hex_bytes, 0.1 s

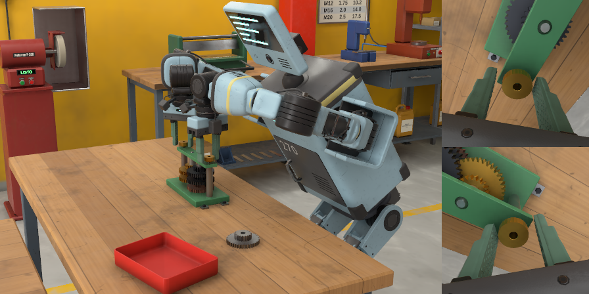R -120 504 1861, 0 100 0, -92 0 39, 42. L -38 503 1696, 1 100 0, 78 -1 62, 42. Base. Camera 643, 0 27 96, 100 0 0

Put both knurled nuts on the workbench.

8047FC7FB7F77E5A919DD8018008008027EAA8F9DE800800800
